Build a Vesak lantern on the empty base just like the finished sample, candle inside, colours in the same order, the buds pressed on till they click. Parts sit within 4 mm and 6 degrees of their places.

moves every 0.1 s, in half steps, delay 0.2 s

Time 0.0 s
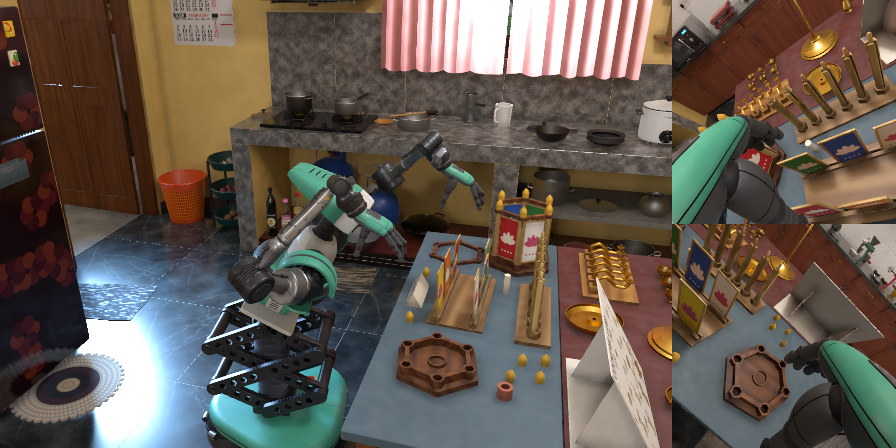C523 R528674607501600500599499486096t515488623i521606624m504606625r487607622l472604602e445683589 L598674689500600500401500513096t515512623i521394624m504394625r487393622l472396602e546675757

hold
R498496500 L498496500
R496488501e501492494 L496486501e503496496
R494478501500500498500e499484492 L494474501500500498500e503492494
R494468501e495472491 L494466501e499480494
R496464501e495460493 L496462501e495472493
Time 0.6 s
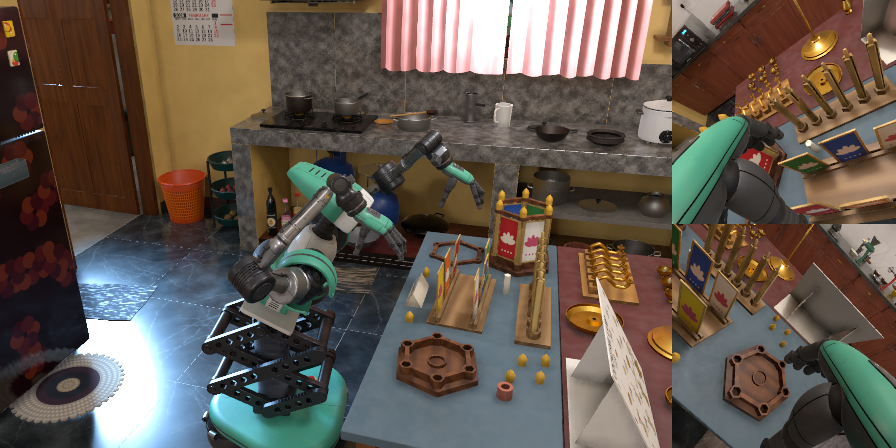C523 R527672607501600500599499486096t515488623i521606624m504606625r487607622l472604602e445682588 L597671690501600500401501513096t515512623i521394624m504394625r487393622l472396602e546673756

R498456502e493450495 L498454502e491462493
R498450502e490444497 L496448499e489460490
R496444499e490438501 L498444500e486456486
R498446500498500498500e488440500 L498446500498500498500e485454490
